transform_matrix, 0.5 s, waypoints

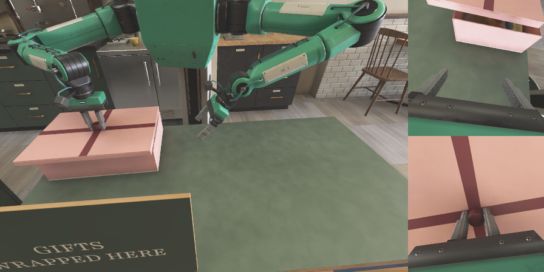R 514 -194 160, 0 0 -100, 30 -95 0, 29. L 407 154 132, 20 -63 -75, -95 -30 1, 109. Base. Camera 985 304 541, -77 -18 -61, -21 98 -2
right matrix: 0.953 0.301 0.003 0.514 0.301 -0.953 0.004 -0.194 0.004 -0.002 -1.000 0.160; gripper: 0.029
left matrix: 0.229 -0.954 0.196 0.407 -0.712 -0.301 -0.634 0.154 0.664 0.006 -0.748 0.132; gripper: 0.109
base: 0.000 0.000 0.000

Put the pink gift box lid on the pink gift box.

right matrix: 0.953 0.302 -0.001 0.475 0.302 -0.953 0.003 -0.204 0.000 -0.003 -1.000 0.153; gripper: 0.000
left matrix: 0.229 -0.954 0.196 0.407 -0.713 -0.301 -0.633 0.154 0.663 0.005 -0.749 0.132
